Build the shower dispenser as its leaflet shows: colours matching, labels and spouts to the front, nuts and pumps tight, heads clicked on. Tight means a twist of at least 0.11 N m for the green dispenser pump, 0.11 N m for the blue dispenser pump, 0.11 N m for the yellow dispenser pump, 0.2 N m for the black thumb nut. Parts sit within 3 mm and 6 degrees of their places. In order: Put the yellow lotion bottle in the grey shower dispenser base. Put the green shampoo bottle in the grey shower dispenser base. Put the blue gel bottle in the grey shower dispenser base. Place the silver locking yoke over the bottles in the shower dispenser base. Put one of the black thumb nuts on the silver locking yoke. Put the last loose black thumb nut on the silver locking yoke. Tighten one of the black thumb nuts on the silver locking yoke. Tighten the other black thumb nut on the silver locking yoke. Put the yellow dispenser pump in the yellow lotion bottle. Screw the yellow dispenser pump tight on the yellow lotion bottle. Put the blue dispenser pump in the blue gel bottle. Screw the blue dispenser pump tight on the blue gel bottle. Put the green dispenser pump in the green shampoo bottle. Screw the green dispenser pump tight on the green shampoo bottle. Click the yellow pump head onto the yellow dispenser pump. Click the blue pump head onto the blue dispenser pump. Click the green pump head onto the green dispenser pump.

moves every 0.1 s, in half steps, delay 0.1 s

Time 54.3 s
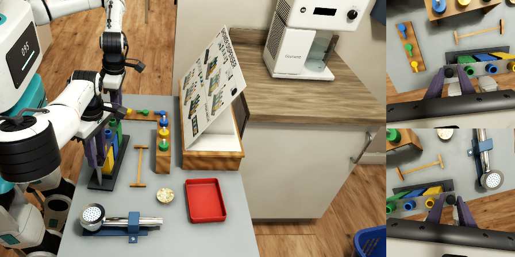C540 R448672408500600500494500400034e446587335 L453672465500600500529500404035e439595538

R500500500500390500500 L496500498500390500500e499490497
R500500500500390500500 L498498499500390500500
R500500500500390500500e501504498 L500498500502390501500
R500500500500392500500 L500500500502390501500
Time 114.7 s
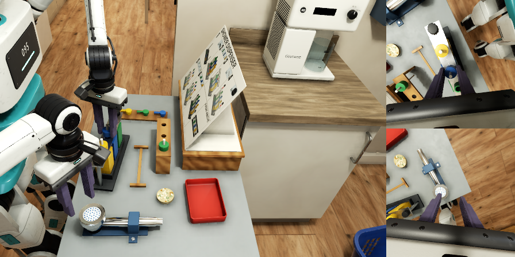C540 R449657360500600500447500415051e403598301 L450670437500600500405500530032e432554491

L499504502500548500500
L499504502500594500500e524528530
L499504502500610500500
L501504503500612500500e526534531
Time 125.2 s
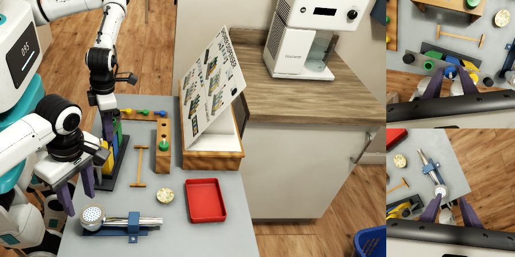C540 R449657360500600500447500415051e403598301 L450672437500600499550499414041e447583509

hold
hold
hold
L500500500500508500500
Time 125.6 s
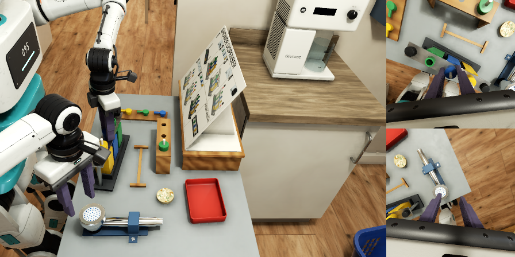C540 R450657360500600500447500415051e403598301 L450672437500600500553500415032e447583509

L500500500500544500500
L500500500500584500490
L500500500500600500500e503512503
L499500502500604500500
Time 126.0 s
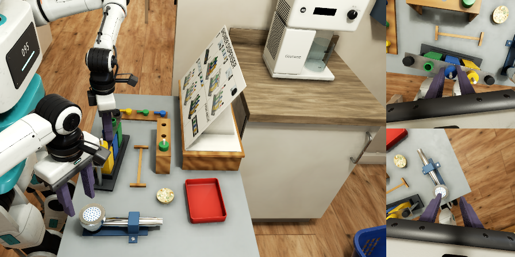C540 R450657360500600500447500415051e403598301 L450672437500600500513500401032e448586509

L499500502500604500500
L499500502500600500500e502510501
L500500500500580500500
L500500500500554500500
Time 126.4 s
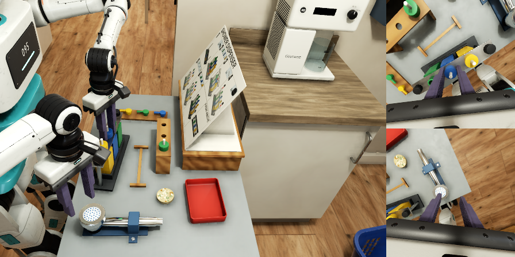C540 R450657360500600500447500415051e403598301 L450672437500600499436500423032e448589510

L501500503500528500500
hold
hold
L500500500503500499515
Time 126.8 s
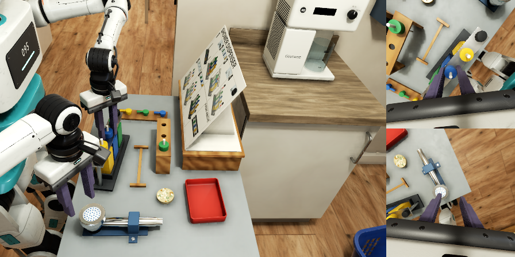C540 R450657360500600500447500415051e403598301 L450672437500600499427499431032e448590511

L500500500503500499509
hold
hold
hold
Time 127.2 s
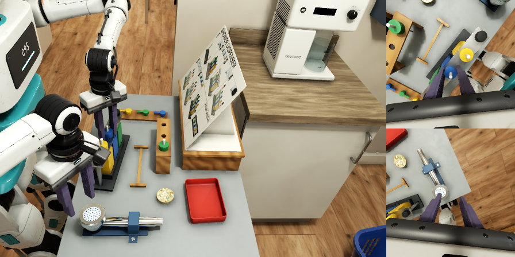C540 R450657360500600500447500415051e403598301 L450672437500600500427500431032e449589510

hold
hold
hold
L500494500
L500468500
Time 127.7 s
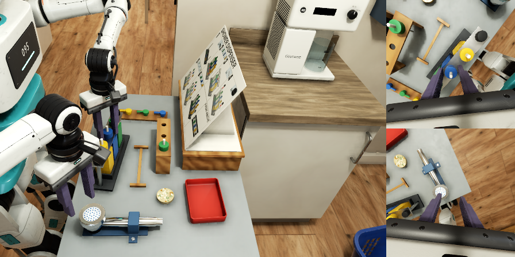C540 R450657360500600500447500415051e403598301 L450671437500600500427500431041e449589510

L502440501
L513438499500494500500e491470505
L531452498500484500500e493474497
L561476495500466500500e498486490
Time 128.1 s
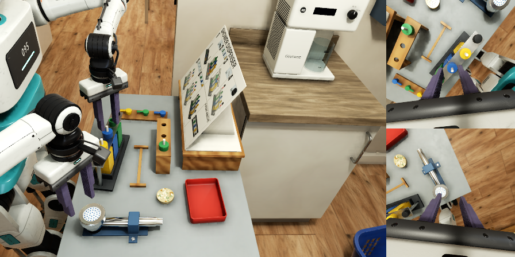C540 R449657360500600500447500415051e403598301 L454659437501600500432500427041e447583511

L587496493499446502507e504502480
L603512491500424500500e508512471
L606520490500408500500e510516461
L608526491501412498500e510520454
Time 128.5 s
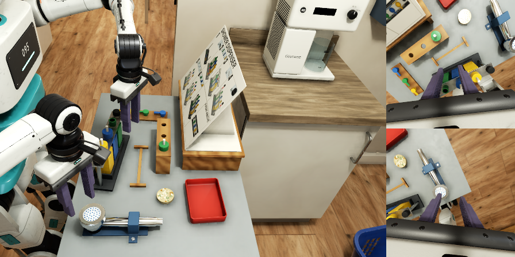C540 R450657360500600500447500415051e404598301 L475661435499600500480500402041e448585505

L605530492501424498500e511528448
L586526493501448498500e507528453
L563520494499472497500e505522463
L534510497500488496500
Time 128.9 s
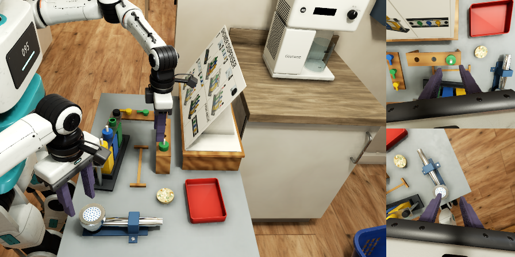C540 R450657360500600500447500415051e404598301 L494666434499600500521500402048e450591494

hold
hold
L504520502
L506538500
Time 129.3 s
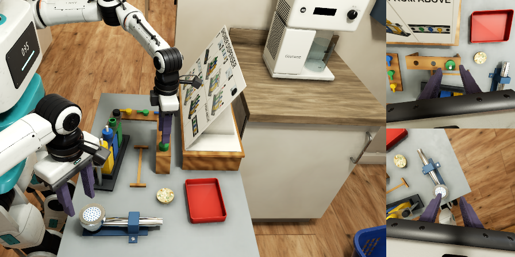C540 R449657360500600500447500415051e403598301 L496668434500600500523500403048e450592493

L504544500
L502542501
L500538500
L500532500498498499477
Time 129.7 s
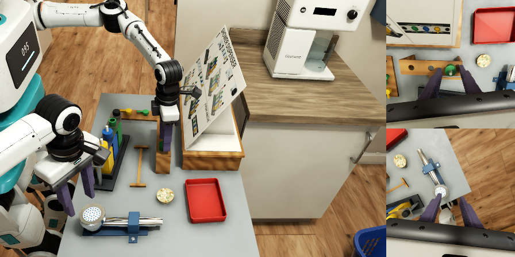C540 R450657360500600500447500415051e403598301 L496677434500600500523500403048e451597493

L500518500
L500506500
hold
hold
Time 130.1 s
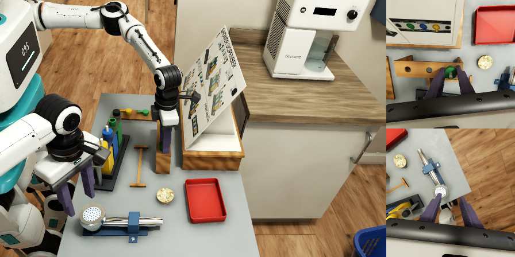C540 R450657360500600500447500415051e403598301 L496679434501600499523499403032e451599493

hold
L500494500
L500464500500502500490e498476499
L500428500e496458500
L500404500500498500500e494452500
L495400502502492501500e489448500
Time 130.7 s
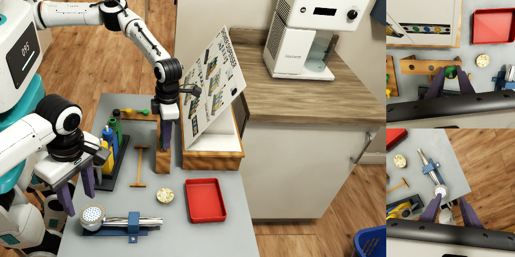C540 R449657360500600500447500415051e403598301 L496669434501600499523499403032e450591494

L474416511502464501500e487446521
L450436520499432502500e484444543
L441454527499410502500
L439468526499396502500
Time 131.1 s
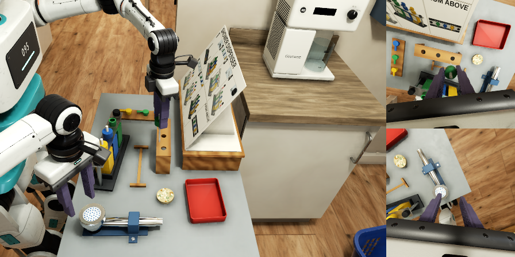C540 R449657361500600500447500415051e403598301 L487650438501600499564499423032e447579502

L443478522501390503500e479458535
L451484519501388503500e477456525
L455484518499390502500e475458522
L455484518499390502500e474458521
